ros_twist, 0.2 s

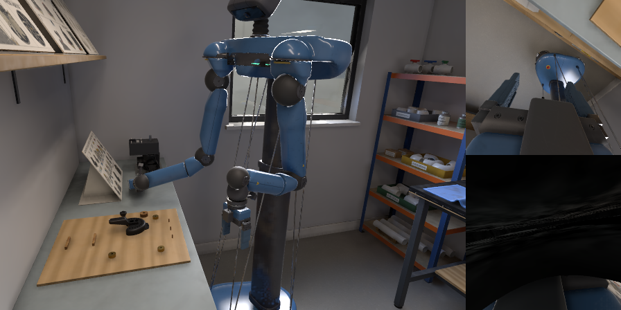R 358 -574 878, -14 -91 -40, 99 -15 0, 29. L 300 234 954, 0 0 -100, 0 -100 0, 94. Base. Camera 880 945 1541, -59 -75 -30, -80 60 4

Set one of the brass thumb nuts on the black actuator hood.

right_twist: {linear: {x: 0.001, y: -0.003, z: 0.004}, angular: {x: -0.01, y: 0.00, z: -0.06}}
right_gripper: {position: 0.029}
left_twist: {linear: {x: 0.000, y: 0.000, z: 0.000}, angular: {x: 0.00, y: 0.00, z: 0.00}}
left_gripper: {position: 0.094}
cmd_vel: {linear: {x: 0.000, y: 0.000}, angular: {z: 0.00}}
